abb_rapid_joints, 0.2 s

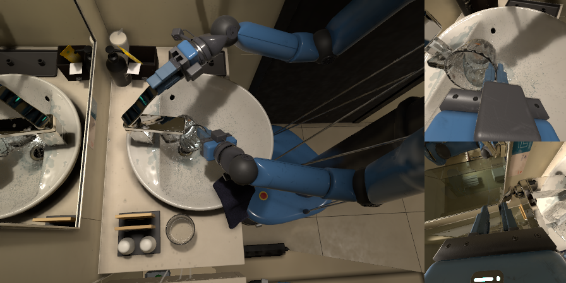R joints -23 11 101 47 -45 -134, 586 129 299, 56 81 -18, -10 -14 -98, 29. L joints 9 -18 113 42 -62 -78, 453 138 99, 60 -51 -61, -77 -58 -27, 7. Torso joints 757. Camera 402 435 909, 2 -32 -95, -96 -28 8
T_ROB_R: MoveAbsJ [-23.2,11.2,101.3,47.4,-45.4,-133.6], vmax, fine, tool0;
T_ROB_R: g_MoveTo 28.7;
T_ROB_L: MoveAbsJ [8.7,-18.4,113.4,42.4,-62.3,-78.3], vmax, fine, tool0;
T_ROB_L: g_MoveTo 7.4;
Set_torso [756.7];

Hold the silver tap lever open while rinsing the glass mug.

T_ROB_R: MoveAbsJ [-23.3,11.1,101.3,47.5,-45.3,-133.6], vmax, fine, tool0;
T_ROB_R: g_MoveTo 28.5;
T_ROB_L: MoveAbsJ [7.0,-18.6,115.0,41.1,-61.6,-65.8], vmax, fine, tool0;
T_ROB_L: g_MoveTo 0.0;
